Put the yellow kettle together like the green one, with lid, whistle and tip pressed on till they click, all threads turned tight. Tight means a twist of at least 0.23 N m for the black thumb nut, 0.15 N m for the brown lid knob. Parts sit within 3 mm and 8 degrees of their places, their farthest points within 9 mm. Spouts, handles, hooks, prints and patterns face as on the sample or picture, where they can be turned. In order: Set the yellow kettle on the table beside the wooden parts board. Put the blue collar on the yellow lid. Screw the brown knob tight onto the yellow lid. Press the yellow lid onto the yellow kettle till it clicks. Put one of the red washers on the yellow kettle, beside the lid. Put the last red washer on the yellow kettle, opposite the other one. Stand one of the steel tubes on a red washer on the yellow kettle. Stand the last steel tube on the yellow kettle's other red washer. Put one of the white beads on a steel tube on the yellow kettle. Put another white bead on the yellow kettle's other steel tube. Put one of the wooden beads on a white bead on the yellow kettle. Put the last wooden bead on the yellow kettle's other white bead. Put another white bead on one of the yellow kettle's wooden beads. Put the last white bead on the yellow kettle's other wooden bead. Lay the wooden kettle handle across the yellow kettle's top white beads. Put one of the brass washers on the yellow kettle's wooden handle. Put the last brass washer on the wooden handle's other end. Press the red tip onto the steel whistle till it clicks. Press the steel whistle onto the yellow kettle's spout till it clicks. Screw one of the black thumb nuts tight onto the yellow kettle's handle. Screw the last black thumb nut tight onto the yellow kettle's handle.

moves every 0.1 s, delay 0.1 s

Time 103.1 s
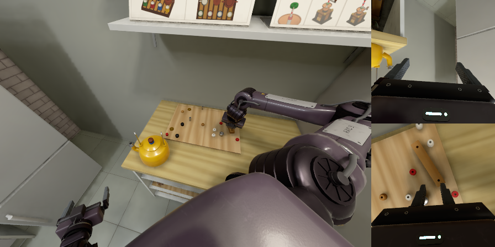C547 R570645370519590539590500456034e610560295 L401643281458547577410490457110e464611157 E465548

R519508475500485500500
R516507478500487500500
R512504484501491500500
R507502490501495500500
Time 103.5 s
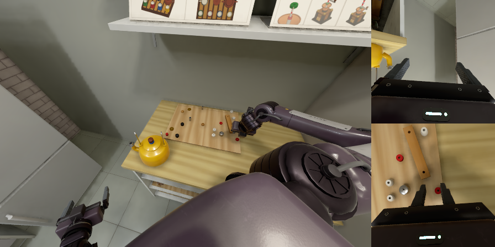C547 R578648362512590543597500474034e615561277 L401643281458547577410490457110e463611157 E465548

R502501495500498500500
hold
hold
L500500499
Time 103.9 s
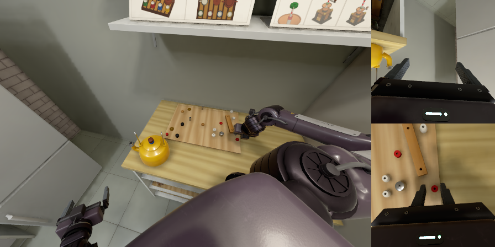C547 R579649361511590543597500476034e615561275 L401643281458548577410490457110e464611157 E465548

R500500499
R501507498e500502500
R501514498e499503502
R501516499e499502504
R501515499
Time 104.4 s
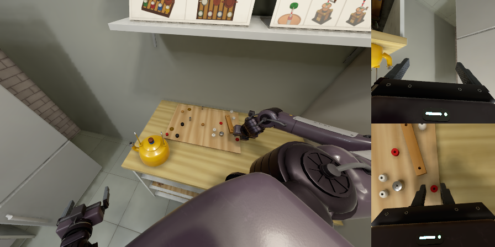C547 R579653360511590543597500476034e615562275 L401643281458548577410490457110e464611157 E465548

R500513499
R500510499
R500506498
hold
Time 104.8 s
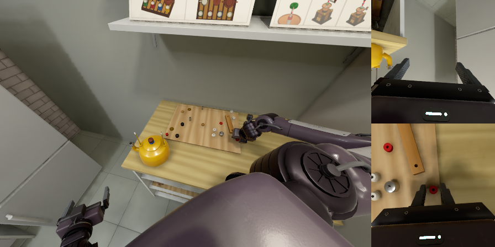C547 R579659360511590543597500476034e615562278 L401643281458548577410490457110e464611157 E465548

R499499499
R499499499500499500482
hold
hold
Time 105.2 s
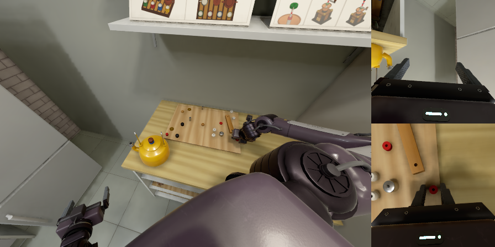C547 R579660360511590543597500476034e615561278 L401643281458548577410490457110e464611157 E465548

hold
hold
hold
hold
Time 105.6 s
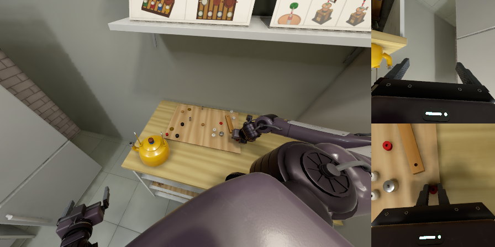C547 R579660360511590543597500477018e615561278 L401643281458548577410490457110e464611157 E465548

hold
R500490499
R499481499
R493471498500499500500e501503491
R484465497500497500500
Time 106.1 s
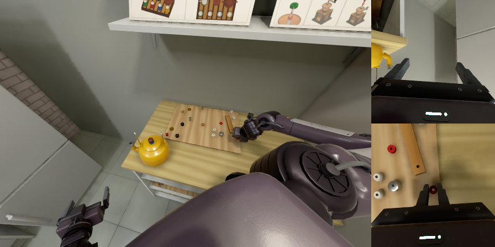C547 R578652360510590543597500477019e615562275 L401643281458548577410490457110e464611157 E465548

R470469494500492500500
R459477492500487500500e499498510
R453479492500485500500e496500517
R450479492500484500500e495499523
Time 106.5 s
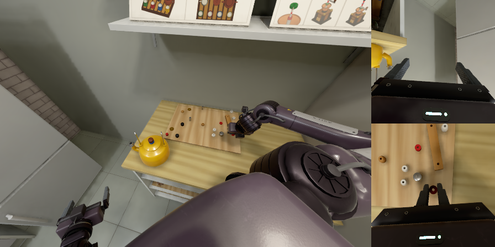C547 R564642358504590544600500491019e615561277 L401643281458547577410490457110e464611157 E465548

R450479492500485500500e494498528
R451479491500485500500
R451479491500485500500
R450479491500485500500
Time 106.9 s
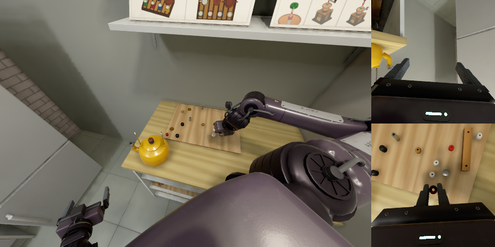C547 R540631355493590544598500517019e611559293 L401643281458548577410490457110e464611157 E465548

R450479490499485500500
R450479490499485500500
R451479491500485500500
R451479490500485501500
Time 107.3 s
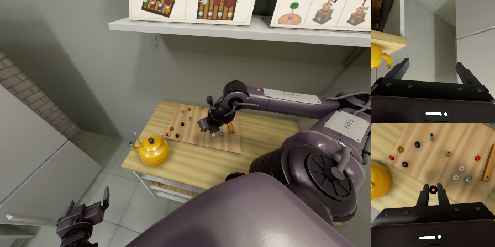C547 R521624351484590540593500537019e604555307 L402643281458548577410490457110e464611157 E465548

R451479490500485501500
R451479490500485500500e464481533
R451479490500485500500e463477529
R451479490501485500500e464481525
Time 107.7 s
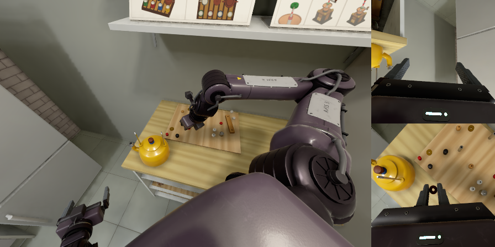C547 R499615348475590536582500557019e590548322 L402643281458548577410490457110e464611157 E465548

R452483489500484501500e464484520
R453488489500484501500e465487517
R452492490500485501500e461490516
R449497490500486500500e457492516
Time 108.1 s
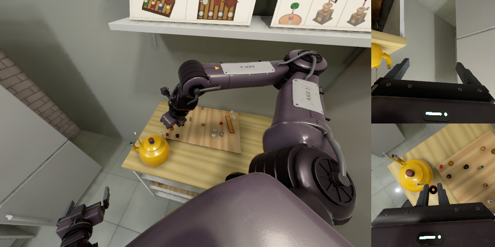C547 R478608344467590529566500575019e575541332 L402643281458548577410490457110e464611157 E465548

R447500489500485500500e455492513
R448501489500484500500
R452501489500485501500
R458501490500487501500
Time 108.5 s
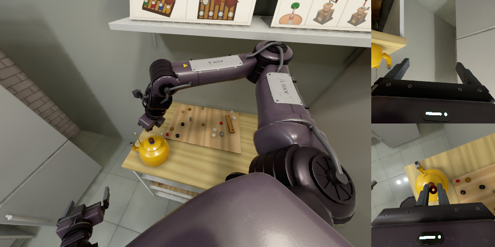C547 R452609339461590519545500589019e551537338 L402643280458548577410490457110e465611157 E465548

R470501493500490501500
R482500496501494501500
R493500498
R499499498500499500500
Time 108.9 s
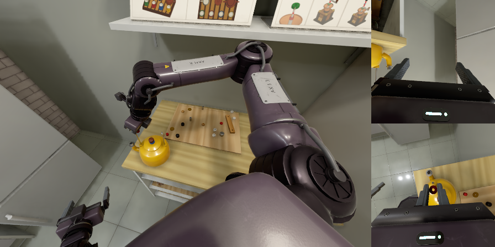C547 R443609337459590516535500594019e543537339 L402643280458548577410490457110e465611156 E465548

R502499499
hold
R500500500
R495501502
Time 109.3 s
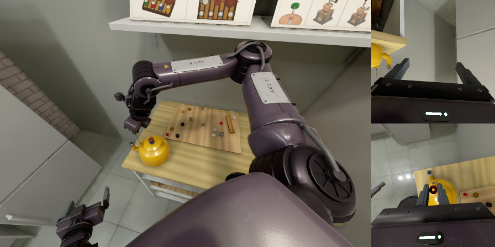C547 R443609337459590515535500594019e543537339 L402643280458548577410490457110e465611157 E465548

R491502504
R491503503
R495503501
R499503500
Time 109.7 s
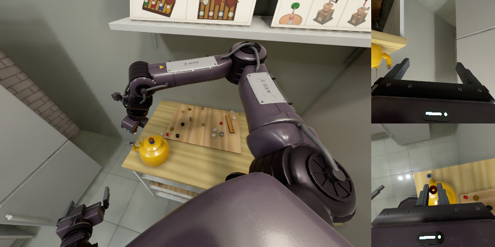C547 R439611339459590515535500594019e540538339 L402643280458548577410490457110e465611156 E465548

R500504499
R501505499
R501505499
hold
